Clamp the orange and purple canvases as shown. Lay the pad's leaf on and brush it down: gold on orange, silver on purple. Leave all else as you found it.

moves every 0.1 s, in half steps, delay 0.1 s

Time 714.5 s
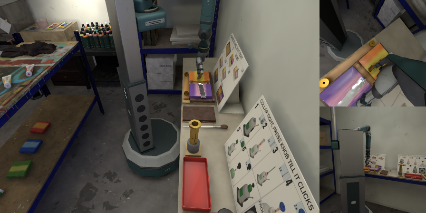C540 R551654512500580440500560580071t515488623i515606624m506543574e550507522

R502490494498508499500t500515502i499491502
R506482487500516497500t501517499i500489501
R511472478499526494500t500515496i500488501
R512466473498532493500t500511490i500489494
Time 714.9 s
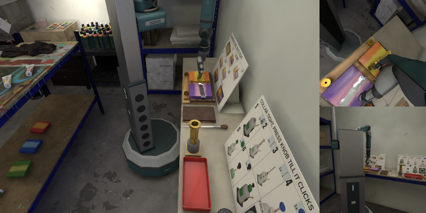C540 R551652510496580440507561579052t515503624i515595625m506543574e549505522

R514460470498536490500t501511485i500488487
R514458470498538490500t501511487i501488483
R513460469499538492500t501513492i501490488
R513460469499536492500t500510497i501490495
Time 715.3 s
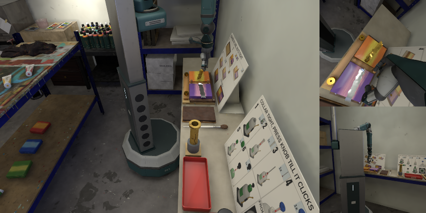C540 R554643504486579441531560573029t516517608i516579610m506543574e544498519

R514460467499536492500t500505499i501490499
R513458469499536492500t500501500i501495500
R513458469501536490500t500499500i500495500
R513460466499536489500
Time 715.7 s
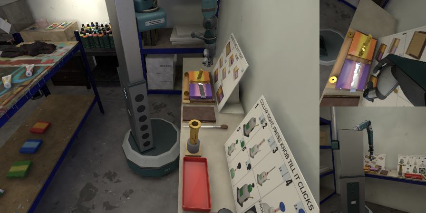C540 R556635498476580445553558562017t516524607i517569608m506543574e538491517

R513460466501538490500t500503500i500498500
R513458466501536490500t500502500
R514458467501536490500t500500499i500499499m500500499
R513458466502536488500t501502500i500500499m499500500
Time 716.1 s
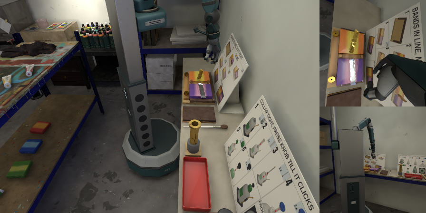C540 R559626492468582453571554545015t516525607i517567608m506543574e532485516

R513458466502536488500t501500500i500499500m500500499
R511458465502536488500
R512456463500536487500m500500499
R514456465500536487500t500502500i500501500m500500501
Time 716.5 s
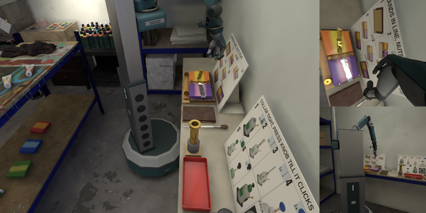C540 R561618485464585463585547525014t517525607i517566608m506543573e526480516

R511458465502536488500i500501500
R510458466502536488500
R511460465503536487500
R511466465502534486500
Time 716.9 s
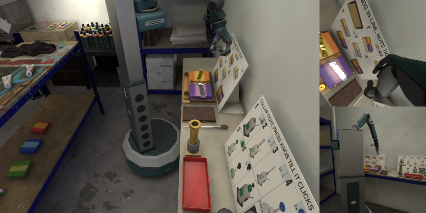C540 R564609479463589474592538502013t517527607i517567608m506543574e520476516

R508476465502534486500
R505486463503534487500
R505498463503534487500
R504508461503536484500
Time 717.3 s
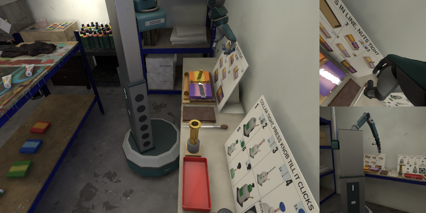C540 R566605472467593484593530480013t517527607i517567608m506543574e517474515

R501520462503536484500
R498530462503534484500
R498542462503534484500
R496550461503534484500
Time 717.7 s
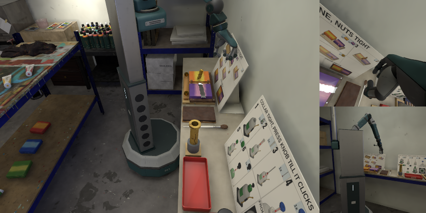C540 R566610465475597494588520457013t517527607i517567608m506543574e518477510

R496556461503534484500
R496556461503534484500
R495556462503534481500
R494558461503534481500
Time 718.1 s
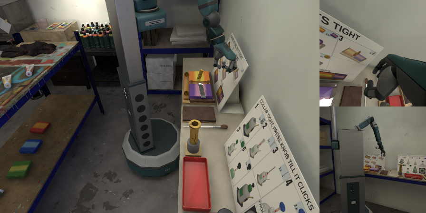C540 R566621457486599502577512437013t517527607i517567608m506543574e521486502

R494558461503532481500
R494558461503532481500
R495558459503532481500
R494558461504532480500
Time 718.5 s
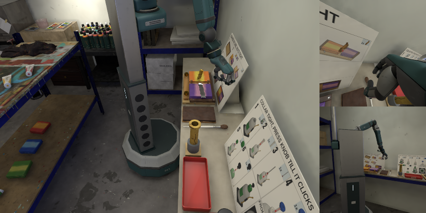C540 R566633449500600506560505421013t517527607i517567608m506543574e524497493

R494560461504532480500
R494560461504532480500
R494560461502530478500
R492560460502530478500
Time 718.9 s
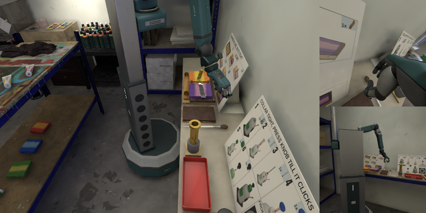C540 R566646441516598508541501409013t517527607i517567608m506543574e525509486

R494562461504530477500
R492562460504530477500
R492564460502530476500
R492564460502530476500
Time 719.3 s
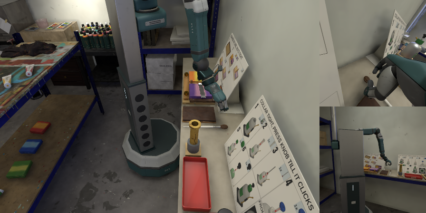C540 R565658433532594505520498402013t517527607i517567608m506543574e524524480

R494564461505530475500
R494560461504528477500
R494550469503522481500
R494536476502516486500
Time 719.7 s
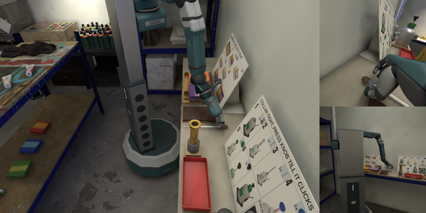C540 R565671425548588500500500400013t517527607i517567608m506543574e523541477

R496518486499508492500
hold
hold
R497500500500500500500
hold
